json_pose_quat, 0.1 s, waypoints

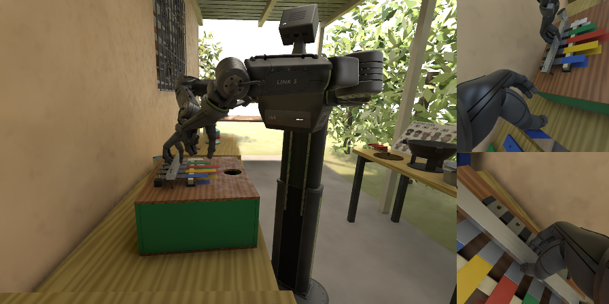R 453 -301 1062, -11 11 -99, 73 -66 -15, 21, tips 13 19 104, 17 53 105, 4 53 105, -11 52 102, -23 50 92. L 590 -21 1176, 0 0 -100, -8 100 0, 41, tips 13 -12 104, 20 -66 105, 6 -65 105, -8 -34 55, -18 -32 50. Base. Camera 972 364 1318, -76 -59 -25, -62 79 2
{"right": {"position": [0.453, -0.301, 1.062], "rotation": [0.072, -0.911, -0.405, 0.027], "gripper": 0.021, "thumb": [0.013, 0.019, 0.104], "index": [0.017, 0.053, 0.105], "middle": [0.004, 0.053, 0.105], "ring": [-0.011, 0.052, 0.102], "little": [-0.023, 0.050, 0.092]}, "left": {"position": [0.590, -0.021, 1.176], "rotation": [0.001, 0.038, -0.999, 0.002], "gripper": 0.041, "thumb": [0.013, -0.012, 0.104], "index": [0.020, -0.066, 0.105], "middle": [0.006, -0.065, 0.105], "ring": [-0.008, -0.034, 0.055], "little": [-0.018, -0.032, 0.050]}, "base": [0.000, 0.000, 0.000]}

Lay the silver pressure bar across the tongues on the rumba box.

{"right": {"position": [0.453, -0.302, 1.058], "rotation": [0.072, -0.912, -0.404, 0.027], "gripper": 0.006, "thumb": [0.014, 0.044, 0.096], "index": [0.017, 0.040, 0.101], "middle": [0.004, 0.044, 0.100], "ring": [-0.010, 0.047, 0.100]}, "left": {"position": [0.590, -0.021, 1.175], "rotation": [0.000, 0.040, -0.999, -0.001], "thumb": [0.013, -0.012, 0.105], "middle": [0.005, -0.065, 0.105]}}
